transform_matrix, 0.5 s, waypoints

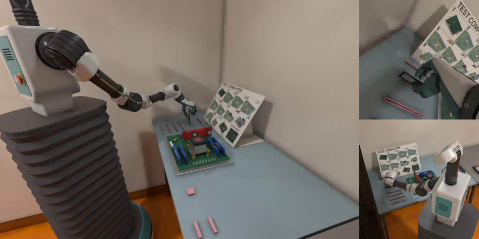R 632 -278 67, 2 -2 -100, 74 -67 3, 22, tips 15 28 124, 23 65 126, 6 65 125, -10 40 66, -22 39 60. Base. Camera -285 -822 510, 75 52 -41, 54 -84 -6
matrix: 0.671 0.741 0.017 0.632 0.741 -0.671 -0.024 -0.278 -0.007 0.029 -1.000 0.067; gripper: 0.022; thumb: 0.015 0.028 0.124; index: 0.023 0.065 0.126; middle: 0.006 0.065 0.125; ring: -0.010 0.040 0.066; little: -0.022 0.039 0.060
base: 0.000 0.000 0.000

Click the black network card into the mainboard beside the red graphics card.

matrix: 0.671 0.741 0.019 0.632 0.741 -0.671 -0.024 -0.278 -0.006 0.030 -1.000 0.061; gripper: 0.013; thumb: 0.015 0.033 0.124; index: 0.023 0.059 0.126; middle: 0.006 0.060 0.125; ring: -0.010 0.041 0.066; little: -0.021 0.039 0.060
